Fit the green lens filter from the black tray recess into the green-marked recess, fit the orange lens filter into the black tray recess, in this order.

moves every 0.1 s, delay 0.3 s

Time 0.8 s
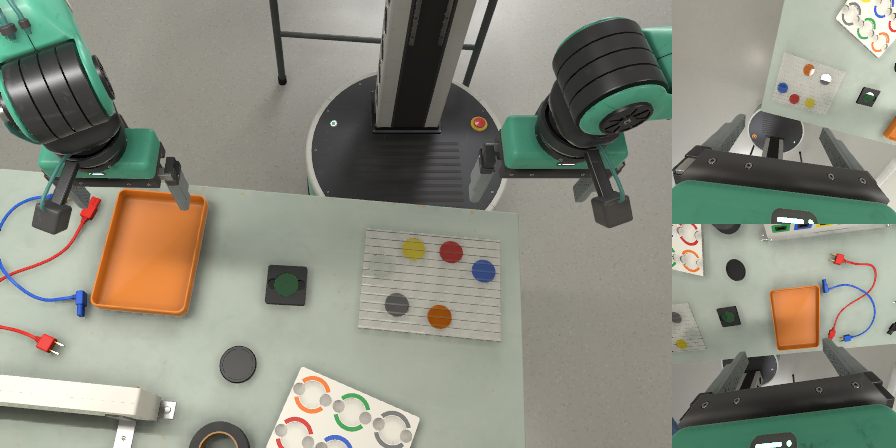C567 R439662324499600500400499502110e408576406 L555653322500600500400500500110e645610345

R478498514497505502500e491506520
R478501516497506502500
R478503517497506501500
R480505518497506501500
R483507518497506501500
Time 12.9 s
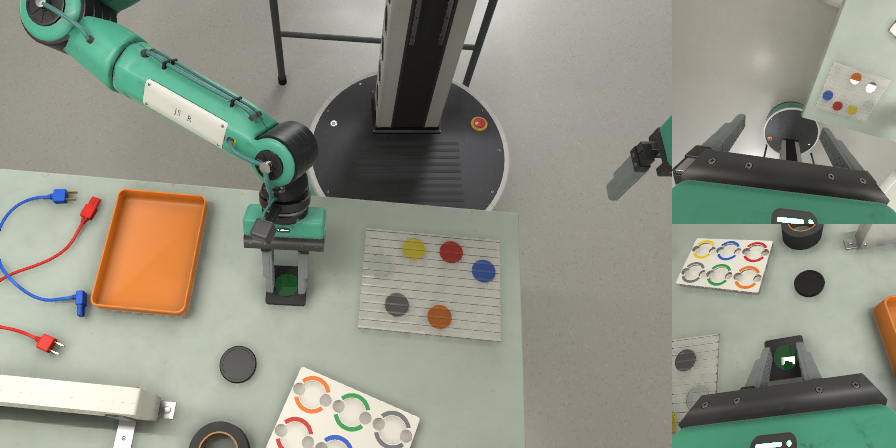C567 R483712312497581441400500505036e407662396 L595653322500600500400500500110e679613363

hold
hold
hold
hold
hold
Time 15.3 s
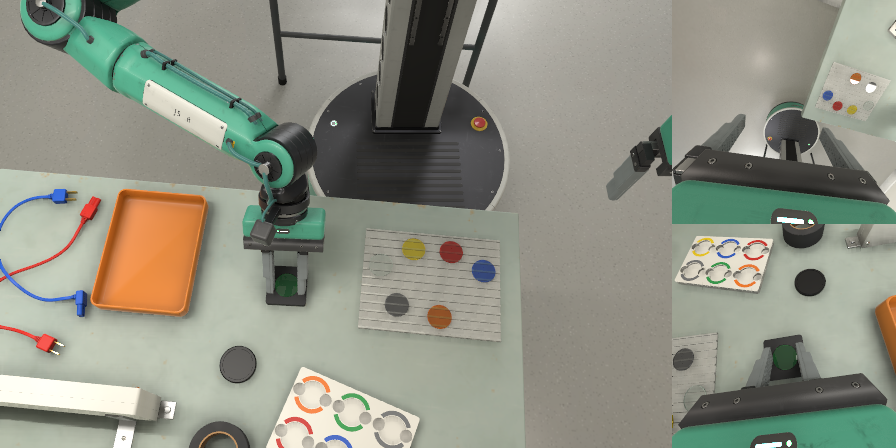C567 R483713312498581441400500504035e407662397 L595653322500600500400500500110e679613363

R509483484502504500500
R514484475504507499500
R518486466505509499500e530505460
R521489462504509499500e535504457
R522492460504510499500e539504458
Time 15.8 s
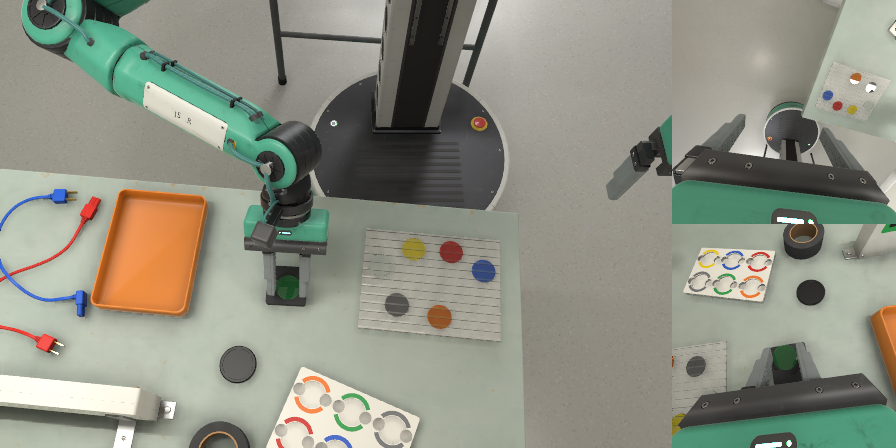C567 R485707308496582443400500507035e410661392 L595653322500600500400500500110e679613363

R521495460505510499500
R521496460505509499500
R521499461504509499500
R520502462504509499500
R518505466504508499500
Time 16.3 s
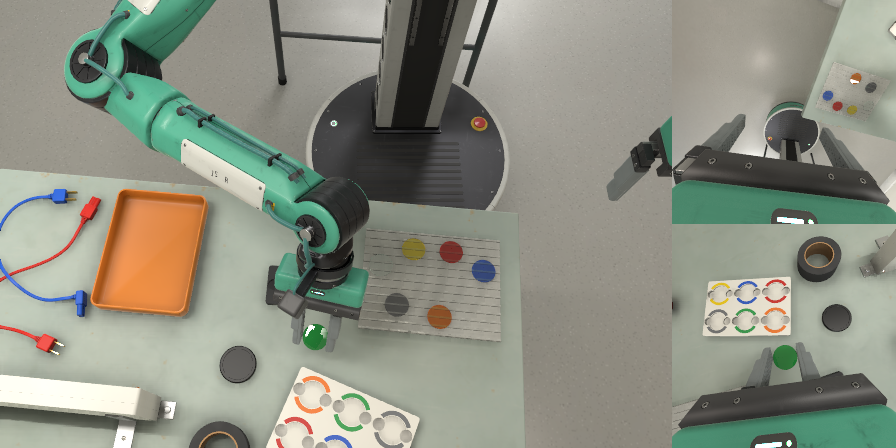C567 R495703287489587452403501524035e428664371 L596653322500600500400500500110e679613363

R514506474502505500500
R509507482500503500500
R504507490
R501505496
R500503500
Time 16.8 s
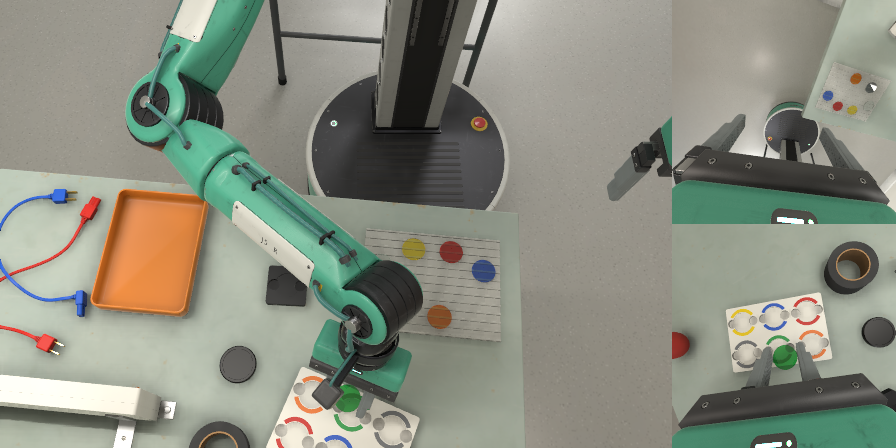C567 R505705269483591462408499538035e449664356 L596653322500600500400500500110e679613363

R500500501
hold
hold
hold
R500505503e500500500
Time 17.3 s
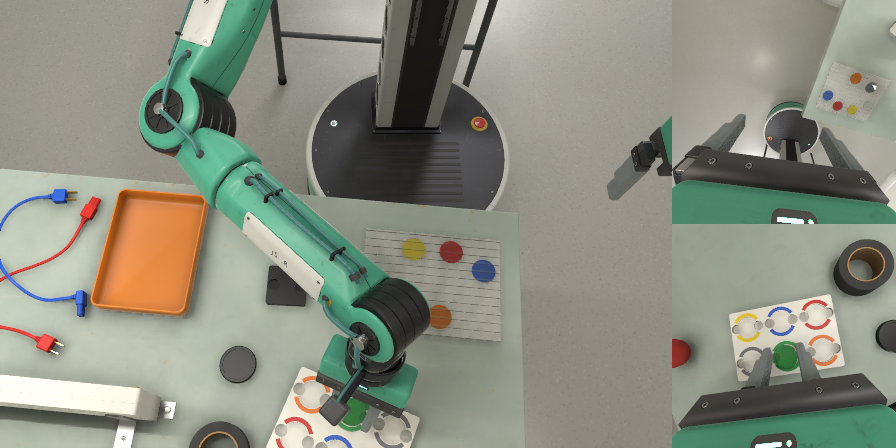C567 R506708266483591461408500539035e452664355 L596653322499600500400499500110e679613363

R500510504500499500500
R500510504
R500507503
R500505502
R500503501
R500501500
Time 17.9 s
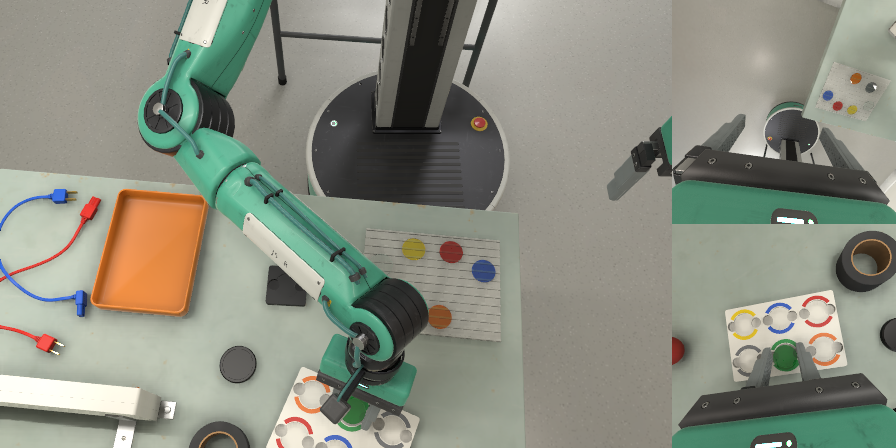C567 R506711266484591461408500538035e452665356 L596653322499600500400499500110e679613363

R499499499
R499499499
hold
hold
hold
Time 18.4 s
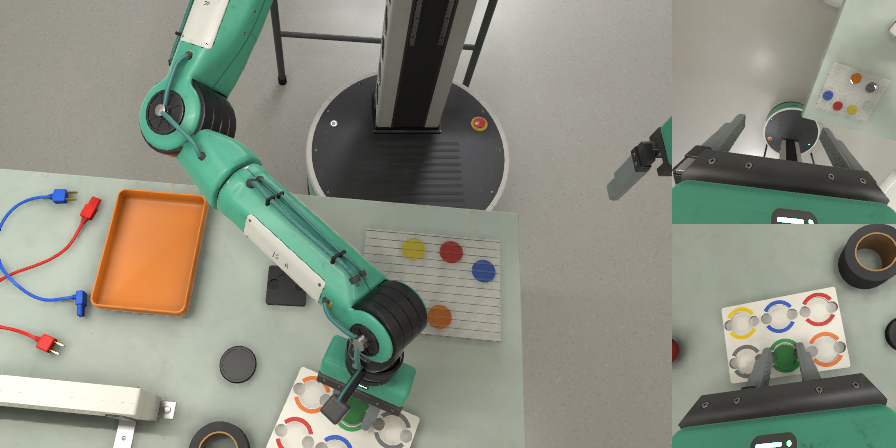C567 R507713266484591461408500538035e452666356 L596653322499600500400499500110e679613363

R500499501500500500510
R500499501500500500504
hold
hold
hold
hold
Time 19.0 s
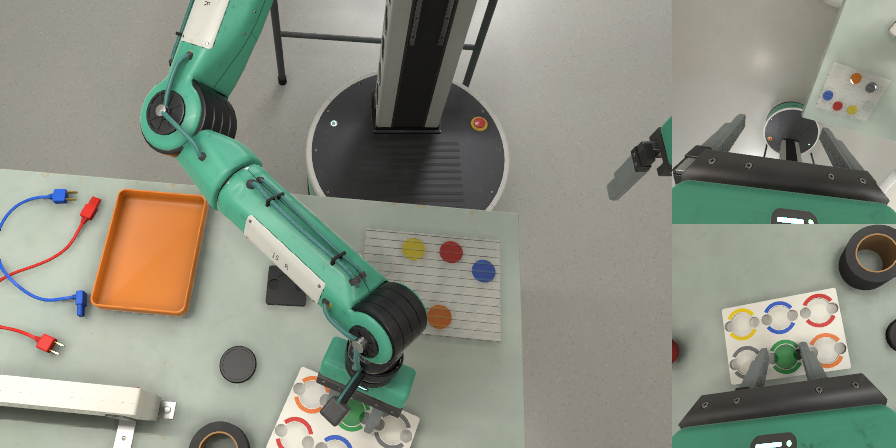C567 R506713266484591461408500538042e452666356 L596653322499600500400499500110e679613363

hold
R499496501
R500492502499500500506
R503488505499499500500
R508486509499499500500
R516485517497498501500
R524487526496496501500
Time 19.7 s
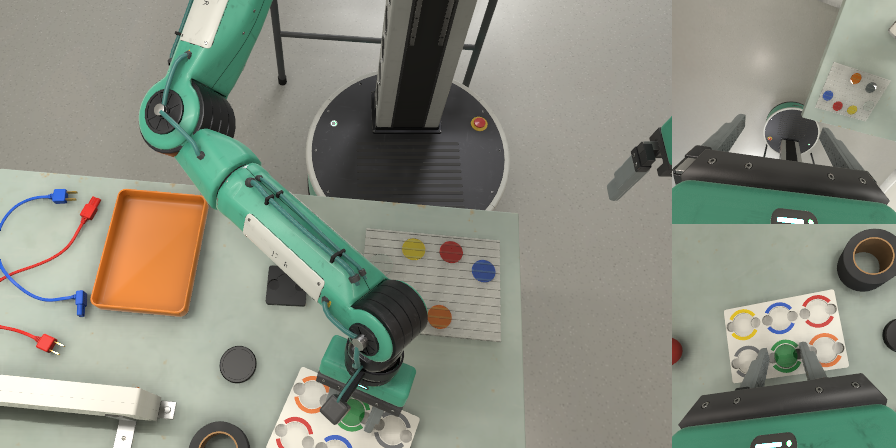C567 R506712266484591461408500538045e452665356 L596653322499600500400499500110e679613363

R530491532495495502500
R533493535494495502500e503505501
R535496537494495502500e506506500
R534498536494495502500e509508500
R533502535495495502500e512511501
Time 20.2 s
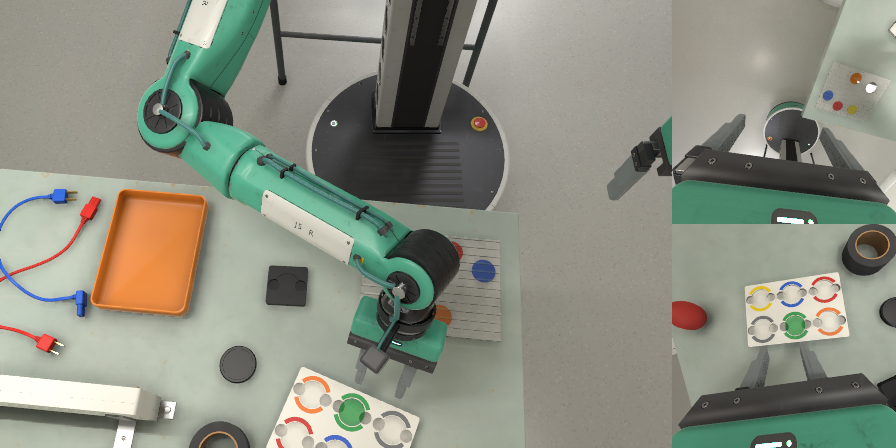C567 R518705278485587454405500532045e451666357 L596653322499600500400499500110e679613363

R530503531496496501500e513510500
R524505525497497501500
R517506518498498501500
R510505511
R504504506
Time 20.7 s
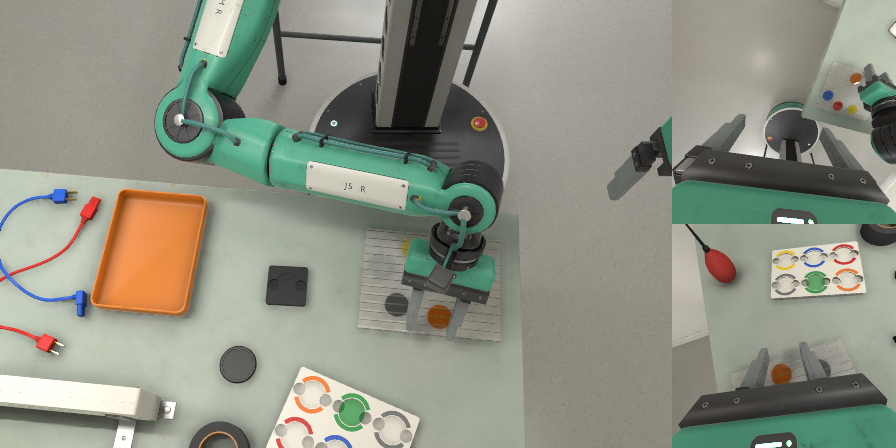C567 R534705294486582445403500524045e455671358 L596653322499600500400499500110e679613363

hold
R499501502
hold
hold
hold
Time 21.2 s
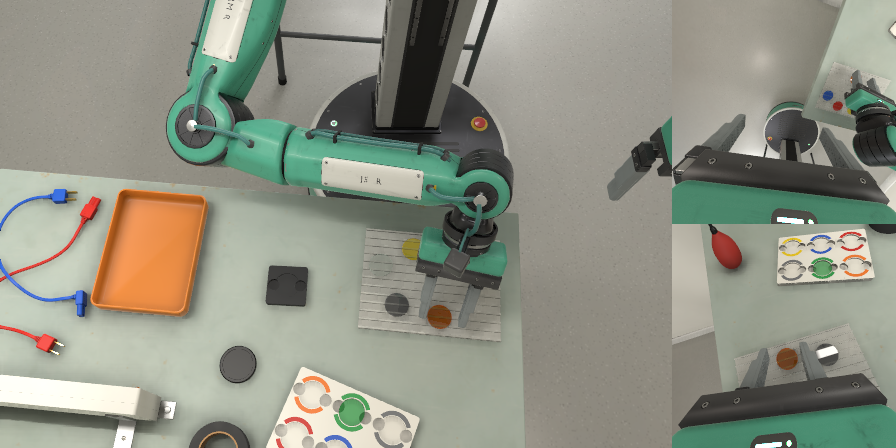C567 R539707300487581443403500523045e458673358 L596653322499600500400499500110e679613363

hold
hold
hold
R499499500
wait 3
R500505502
R500511502
R500512502
R500507501
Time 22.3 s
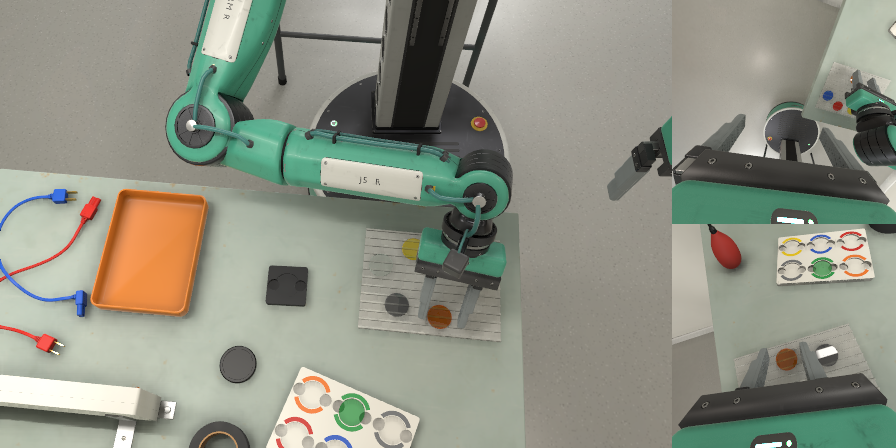C567 R539708299487581443403500523045e458674358 L596653322499600500400499500110e679613363

R499505501
R499503501
hold
R500500501
hold
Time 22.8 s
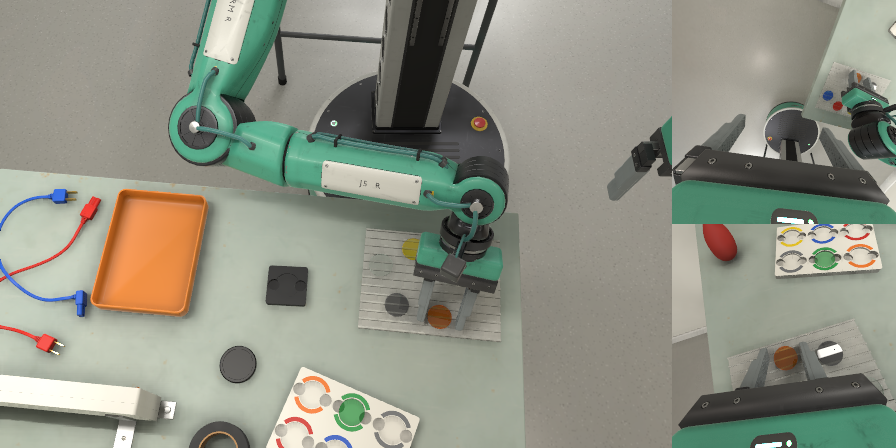C567 R539713300487581443403500523045e458676359 L596653322499600500400499500110e679613363

hold
R500500501500500499487
hold
hold
hold
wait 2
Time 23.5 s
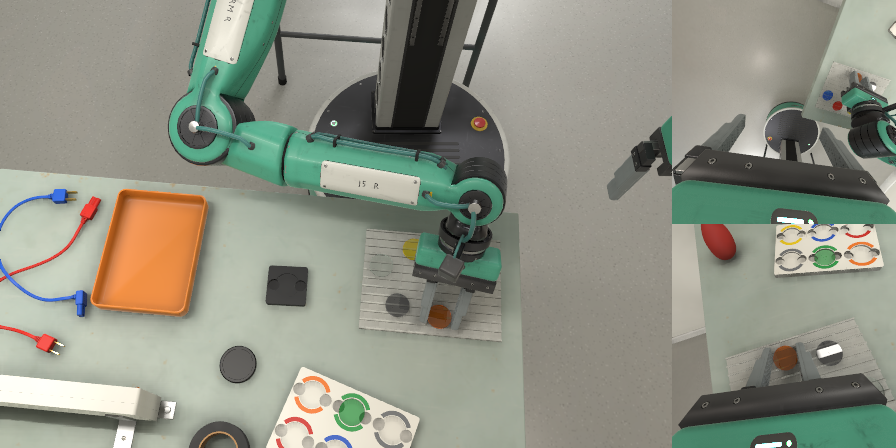C567 R539713300487581443403500523035e458676360 L596653322499600500400499500110e679613363

R499497501
R499493501
R495487502
R489484504500499500500e489490499
R478483506502497500500
R466484507504496500500
R457487509505496499500
R452490510505496499500e454487520
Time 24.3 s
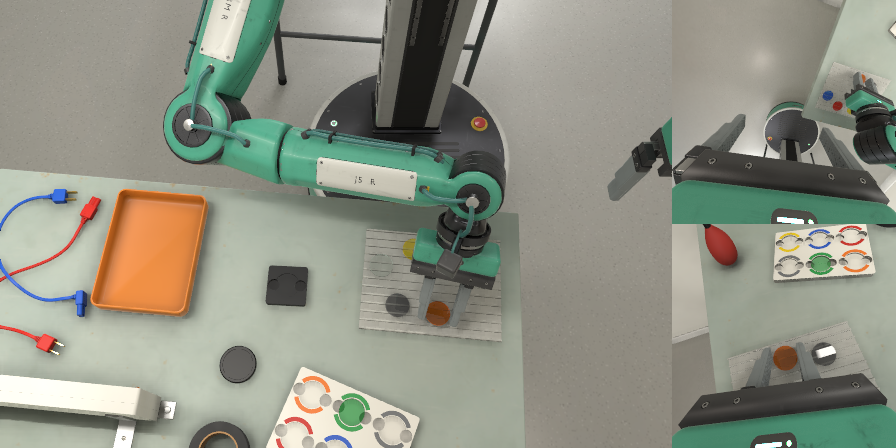C567 R537709300487581443403500522035e456674359 L596653322499600500400499500110e679613363

R450493511505495499500e454485523
R449495511505495500500e454484527
R449498511505495500500e457485530
R451501511505495499500e461484531
R452504510505496499500
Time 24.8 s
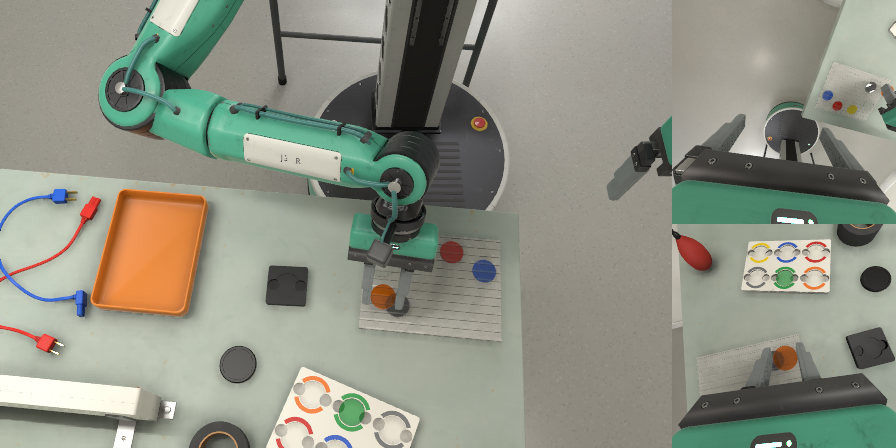C567 R515703305493586449401500514035e434667368 L596653322499600500400499500110e679613363

R457505510504496500500
R467507508503497500500
R477507505
R487507503
R495505502
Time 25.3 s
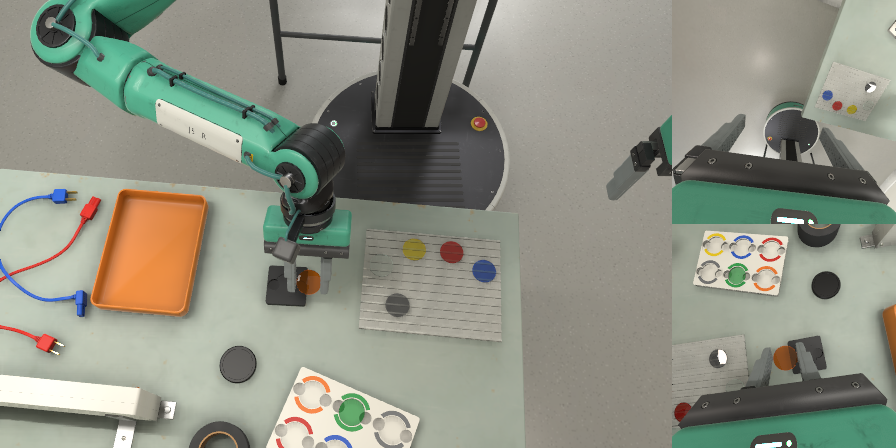C567 R489704310498590456400500505035e413659385 L595653322499600500400499500110e679613363

R499503501
hold
hold
R500499502
hold
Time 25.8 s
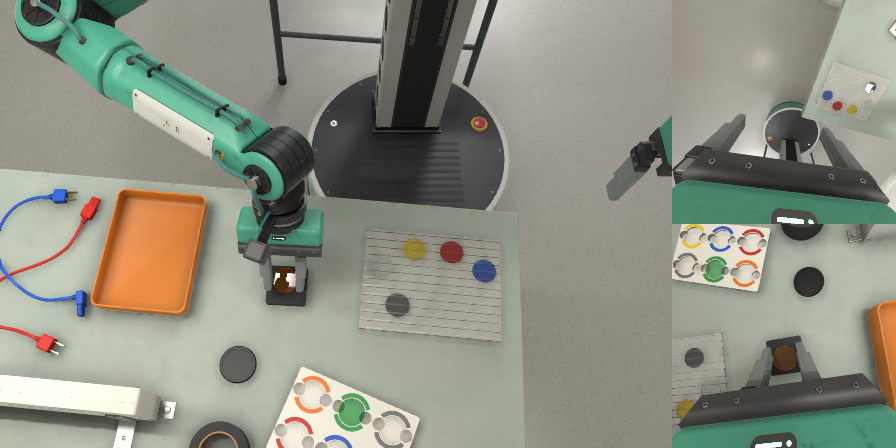C567 R482708311499591458400500504035e409658391 L595653322500600500400500500110e679613363

hold
hold
hold
R501499501
R502499501
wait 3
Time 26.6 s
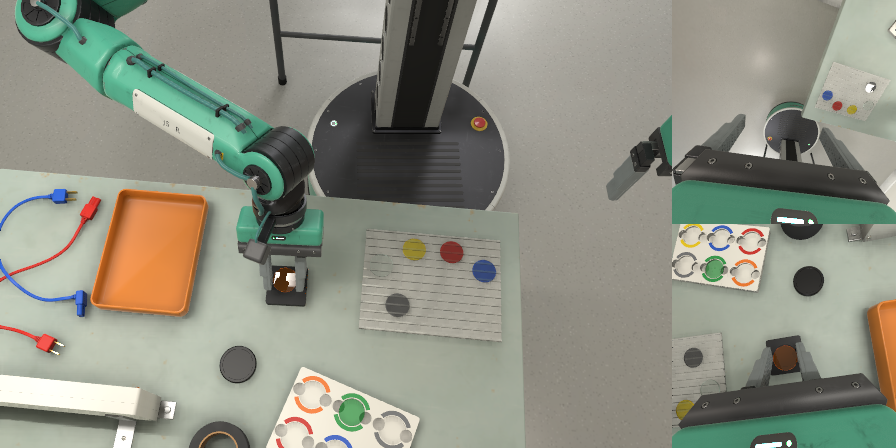C567 R483708311498591458400500505035e409658391 L595653322500600500400500500110e679613363

R500504501
R500509501
R500510501
R500507501
R501504501
R501502501
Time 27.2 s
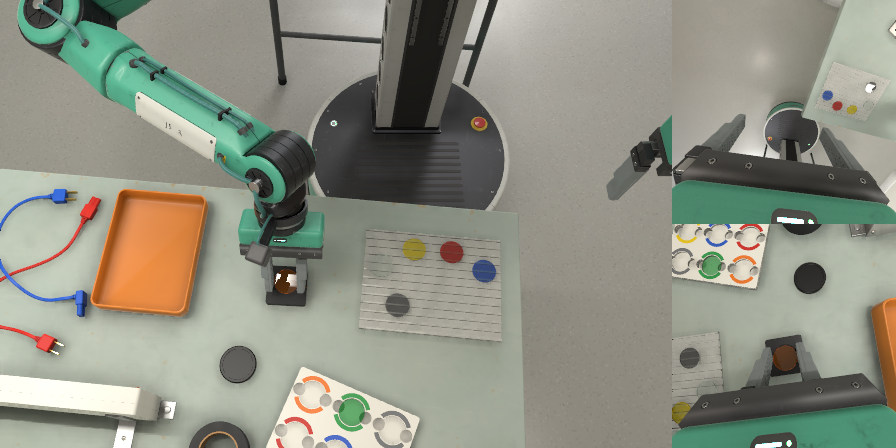C567 R483710312498591458400500505035e409659391 L596653322500600500400500500110e679613363

R500501500
R500500499
R500499499
hold
hold
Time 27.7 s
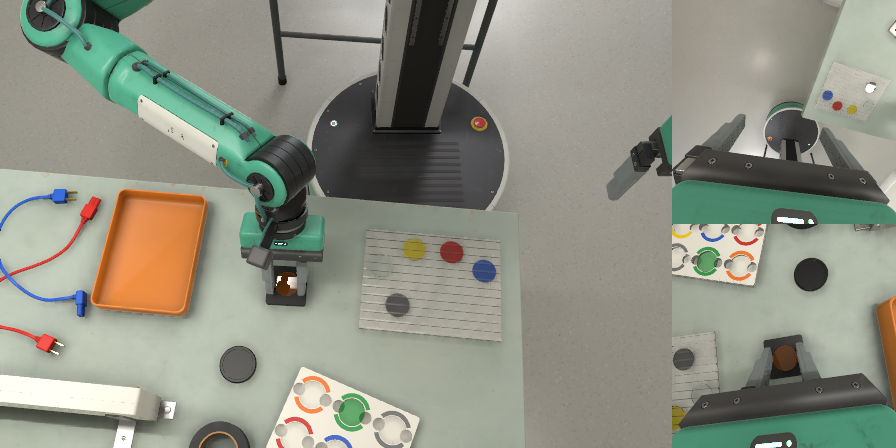C567 R483713311498591458400500505035e409660391 L596653322500600500400500500110e679613363

hold
R501499501500500500504
hold
hold
R500499501
hold
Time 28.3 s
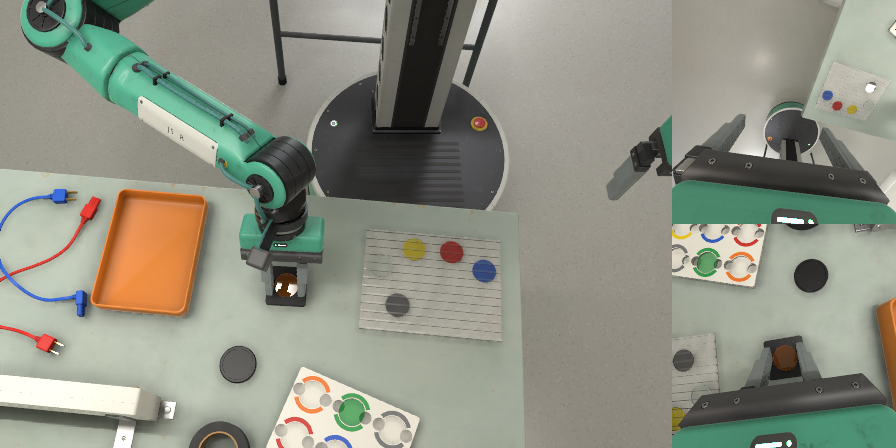C567 R483713311498591458400500505039e410660391 L595653322500600500400500500110e679613363

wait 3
R500496501
R500492501500500500540
R500487502500500500540
R501483502500500500540
R501476505499500500539e498489497
R501470509
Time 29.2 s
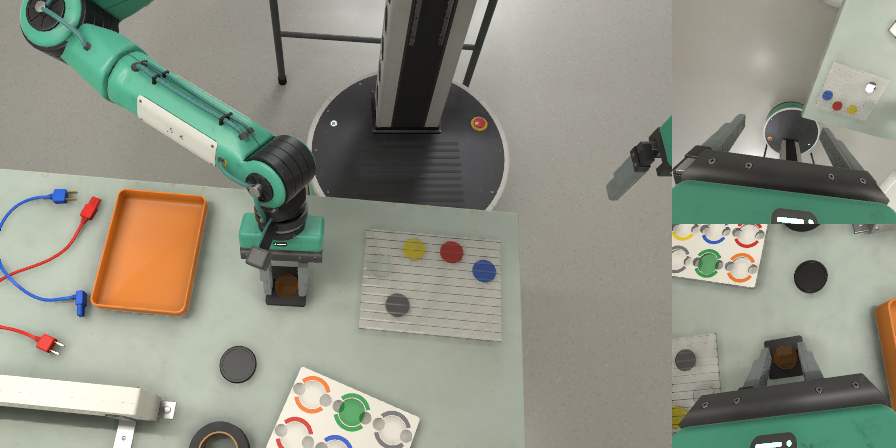C567 R483711311499591458400500505049e410659391 L595653322500600500400500500110e679613363

R500465513
R501463516
R501464516
R501469516
R501477512
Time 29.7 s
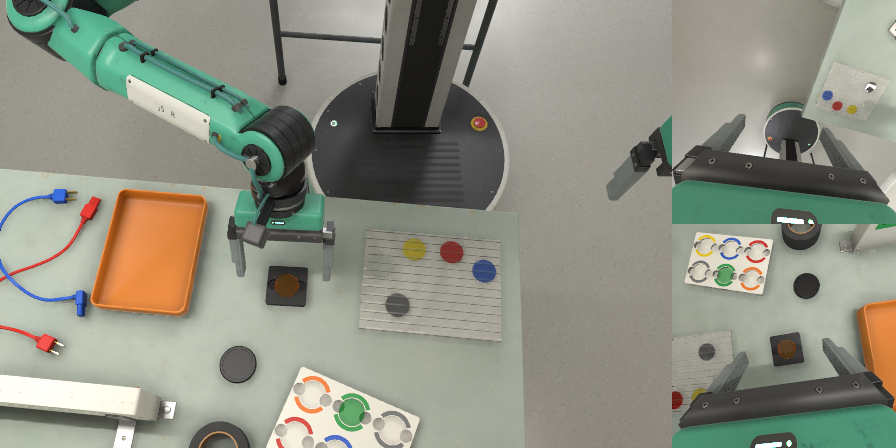C567 R483698314499590457400501504110e407654391 L595653322500600500400500500110e679613363

R501486509
R500493504
hold
hold
hold
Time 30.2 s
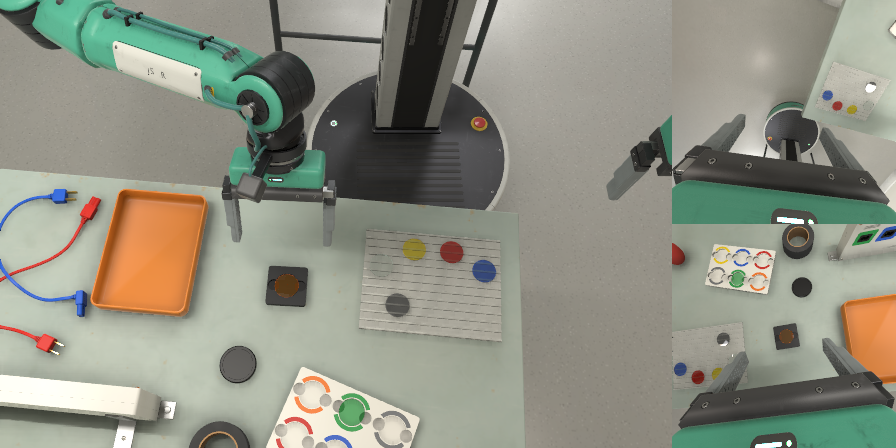C567 R483684321499590457400501505110e405649392 L596653322500600500400500500110e679613363

hold
hold
hold
hold
hold
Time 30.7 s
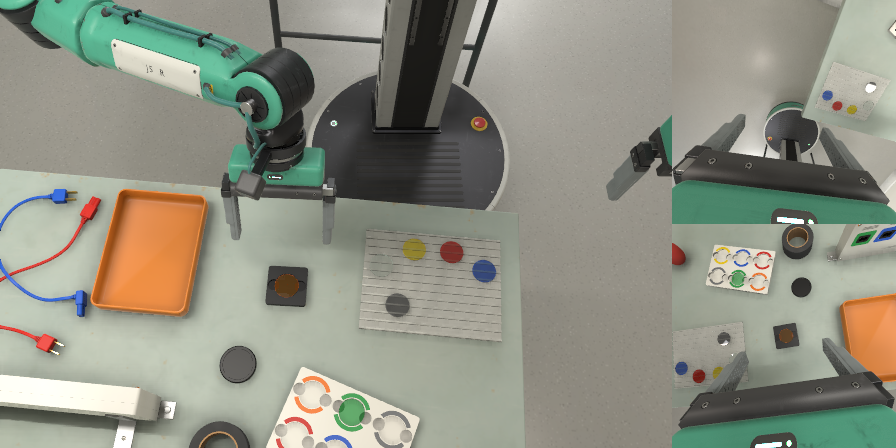C567 R483684321499590457400501505110e405649392 L595653322500600500400500500110e679613363

hold
hold
hold
